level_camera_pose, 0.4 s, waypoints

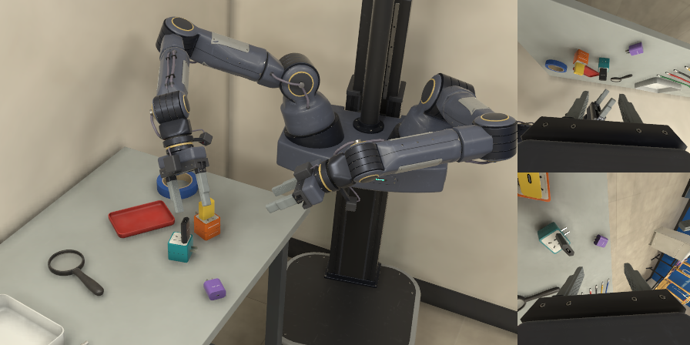R -117 1004 1396, 24 78 -58, 75 -53 -39, 75. L 69 972 1379, -80 58 19, -22 1 -97, 55. Camera 1983, 2 55 84, 100 -3 0
R471751599524578442575447461075 L517743595420558519478501403055

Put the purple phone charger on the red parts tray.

R479758593509574434595474484075
